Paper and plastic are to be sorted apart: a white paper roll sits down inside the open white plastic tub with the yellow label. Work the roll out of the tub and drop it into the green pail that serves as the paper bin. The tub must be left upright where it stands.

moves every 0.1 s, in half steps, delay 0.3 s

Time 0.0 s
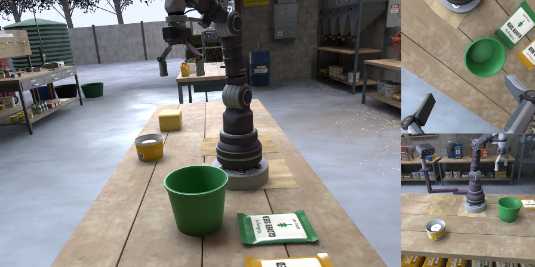C519 R488523422500600497583498444092e519497454

hold
R491498508503494501500
R480496524506484501493
R463494542508472502500
R450494561509464503488
R437494582511460502500
R432498598511458502488
R431504611514458503500
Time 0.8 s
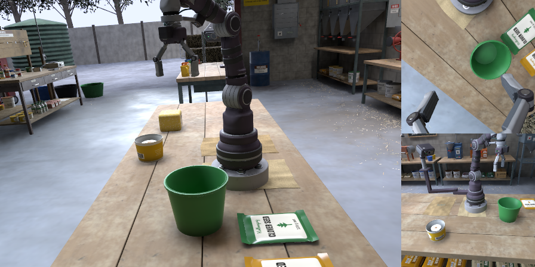C519 R485523427500600500588500453084e518497454

R434512616514458503488
R439520620514458503500
R445528621514458503500
R452536621515456504500
R455546618513456505500
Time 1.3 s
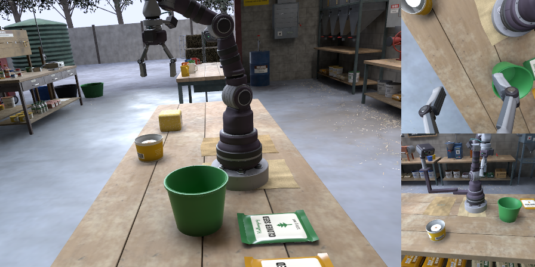C519 R469524451497600509599504486062e513498456

R460556615512456504500
R463566613512458504500
R469574606514458503500
R473582599514458503500
R476590592512456504500
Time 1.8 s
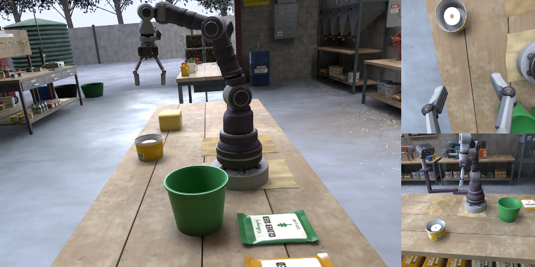C519 R461533475491598516599506515062e510498459

R477596586512458504500
R477602579513458505500
R478608571515458504500
R480606560515456504500
R482598549514458503500
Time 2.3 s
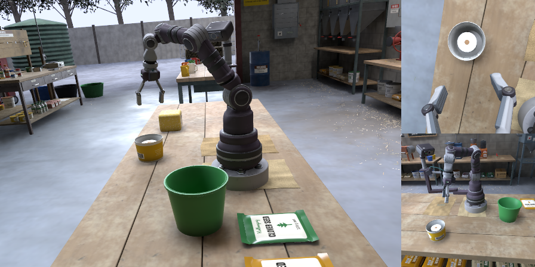C519 R455554497483596521587505548062e494506457

R487580533512462504500
R489560522511466502500
R494538512508476502500
R497518507
R499506503501496502500
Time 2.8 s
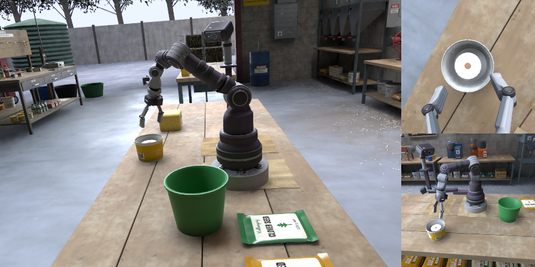C519 R452574507474594523569501572062e485516460

hold
hold
R499502498
R498510497
R497522495
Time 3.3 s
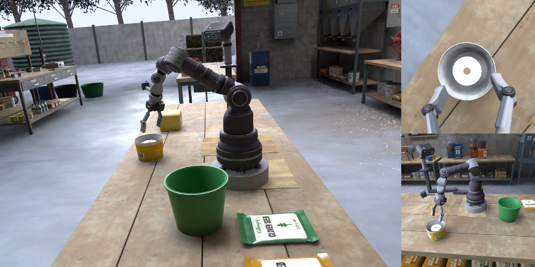C519 R451576508472593524565500576062e484517460

R494532499
R493538500
R491540504
R490540507
R488540511
R488540511
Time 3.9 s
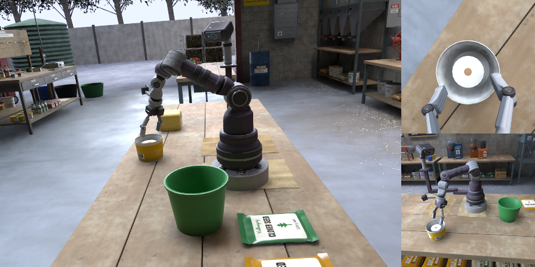C519 R450581507472593524565500576062e482519460

R490536510
R490532507
R493524505
R495516503500500500485
R497504502
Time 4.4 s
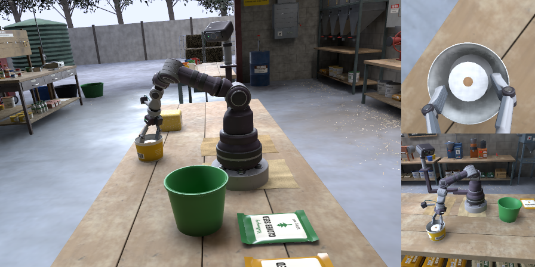C519 R448590509472593524565500576062e479525463

R498498501
R500496500
R500496500
hold
hold
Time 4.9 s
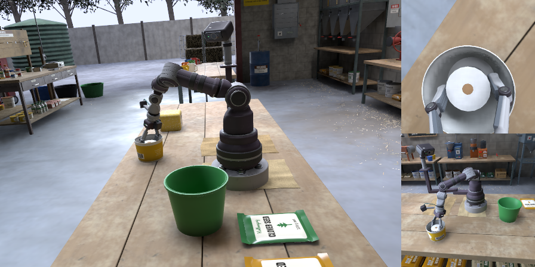C519 R447593510472593524565500576056e479527465

hold
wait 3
Re506488508
Re512476514
R500500500e516468520
Re519468524
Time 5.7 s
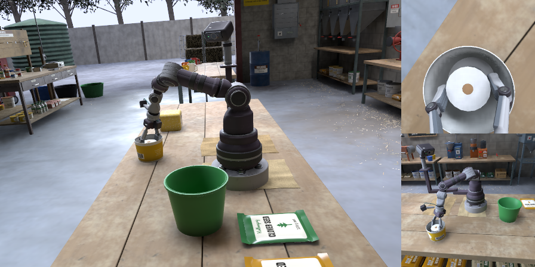C519 R447592510472593524565500576055e479527464

Re520472525
Re520474525
Re521478527
R500492500e521478524
R500478500e521476517
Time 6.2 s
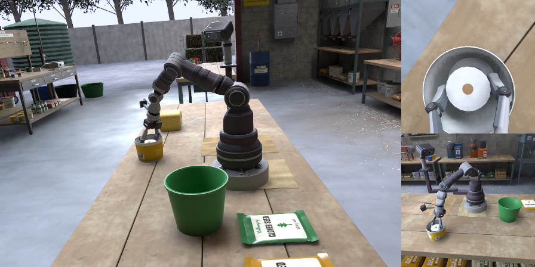C519 R447592510472593524565500576055e483520470

R500456500500496500500
R500432500500488500500
R501412494499478498500
R501396484501468497500
R506398462501462497500
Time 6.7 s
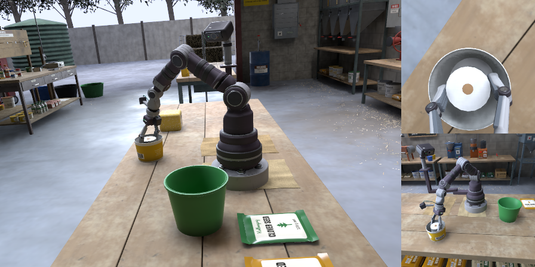C519 R447588510472593523564500577055e487516473

R507416429502460499500
R514438400499460498500
R519458383499460498500
R524468376499458498500
R527476374499458498500
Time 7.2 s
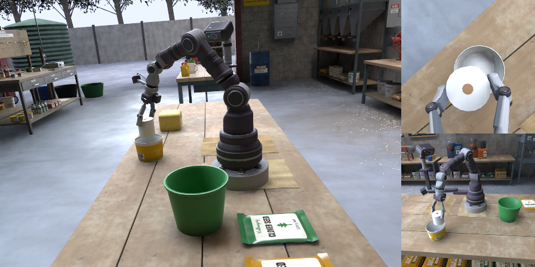C519 R448568502468593517544499590055e496506469

R530482375501458497500
R535486374499458496500
R540488375499460496500
R544490377499460498500
R548492379499460498500
